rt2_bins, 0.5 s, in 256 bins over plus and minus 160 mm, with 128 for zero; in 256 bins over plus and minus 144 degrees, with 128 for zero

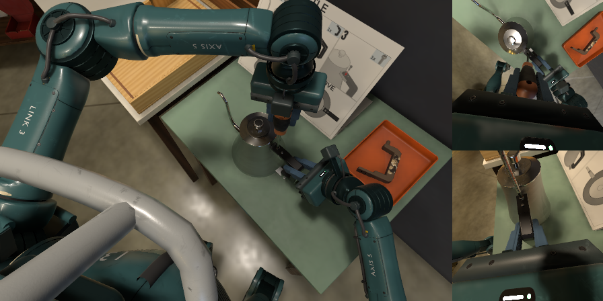R 438 -82 122, 30 73 -61, 92 -38 0, 22. L 453 -33 306, 1 0 -100, 13 -99 0, 31. Base. Camera 181 -96 782, 32 26 -91, 42 -90 -11

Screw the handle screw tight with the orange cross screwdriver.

0 128 128 128 128 128 128 255 130 132 128 128 128 72 252 128 128 128
